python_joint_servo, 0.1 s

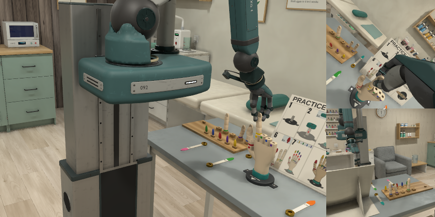R joints -88 45 121 -23 -1, 62 501 223, 1 0 -100, 2 100 0, 10, tips 15 35 124, 20 60 125, 4 60 125. Torso joints 870. Base. Camera 752 -392 587, -78 55 -31, 56 83 5
arm.servo_j([-1.537, 0.781, 2.117, -0.400, -0.019])
arm.gripper.move(0.010)
arm.move_thumb(0.015, 0.035, 0.124)
arm.move_index(0.020, 0.060, 0.125)
arm.move_middle(0.004, 0.060, 0.125)
torso.move(0.870)
base.move(0.000, 0.000, 0.000)

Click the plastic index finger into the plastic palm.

arm.servo_j([-1.537, 0.774, 2.121, -0.399, -0.019])
arm.gripper.move(0.000)
arm.move_thumb(0.016, 0.047, 0.120)
arm.move_index(0.020, 0.052, 0.122)
arm.move_middle(0.004, 0.056, 0.123)
